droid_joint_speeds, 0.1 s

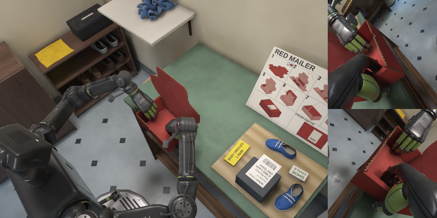R joints 78 33 -66 82 97 -79 -46, 527 -99 20, 8 -7 -99, 0 100 -7, 52, tips 15 14 124, 21 82 124, 4 81 125, -13 81 121, -27 83 110. L joints 74 36 -61 87 96 -78 -48, 518 104 26, 15 3 -99, 4 100 4, 24, tips 16 -31 123, 21 -70 125, 4 -70 125, -13 -68 122, -27 -68 109. Torso joints 241. Base. Camera 222 -609 1025, 30 54 -79, 74 -65 -17

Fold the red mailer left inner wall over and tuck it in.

[0.00, 0.00, 0.00, 0.00, 0.00, 0.00, 0.00, 0.45, 0.000, 0.000, 0.000, 0.000, 0.000, 0.000, 0.000, 0.000, 0.000, 0.000, 0.000, 0.000, 0.000, 0.000, 0.000, -0.16, 0.08, 0.17, -0.06, 0.23, 0.10, -0.23, 0.92, 0.001, -0.015, -0.001, 0.003, 0.010, -0.004, 0.000, 0.000, 0.000, 0.000, 0.000, 0.000, 0.000, 0.000, 0.000, 0.000, 0.000, 0.000, 0.00]
